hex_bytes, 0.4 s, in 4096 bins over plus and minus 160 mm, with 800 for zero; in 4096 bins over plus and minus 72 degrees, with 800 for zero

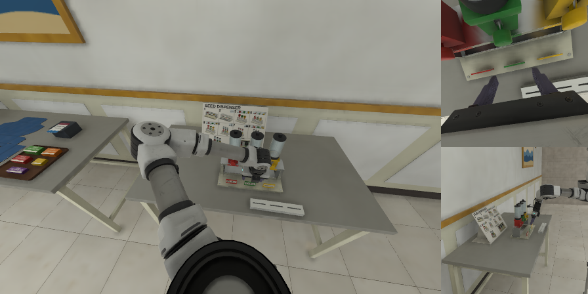R 156 608 416, 4 96 29, 99 0 -13, 73. Base. Head 7 44. Camera 720, 0 69 72, 100 0 0

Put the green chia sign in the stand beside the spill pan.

67D80160D800800800004800800800800800
